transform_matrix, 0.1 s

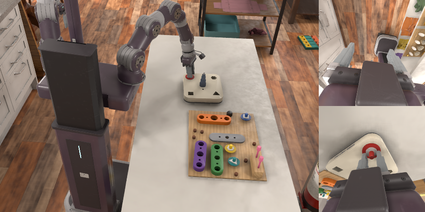R 453 -425 60, -4 -18 -98, 98 -20 0, 27. L 436 354 287, 0 0 -100, 0 -100 0, 94. Base. Camera -1220 -594 1219, 75 16 -64, 22 -98 1
right matrix: 0.200 0.979 -0.037 0.453 0.963 -0.203 -0.176 -0.425 -0.180 -0.001 -0.984 0.060; gripper: 0.027
left matrix: 1.000 0.000 -0.002 0.436 0.000 -1.000 0.000 0.354 -0.002 0.000 -1.000 0.287; gripper: 0.094
base: 0.000 0.000 0.000

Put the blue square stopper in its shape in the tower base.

right matrix: 0.200 0.979 -0.036 0.453 0.963 -0.204 -0.177 -0.425 -0.180 0.000 -0.984 0.067
left matrix: 1.000 0.000 -0.002 0.435 0.000 -1.000 0.001 0.354 -0.002 -0.001 -1.000 0.288
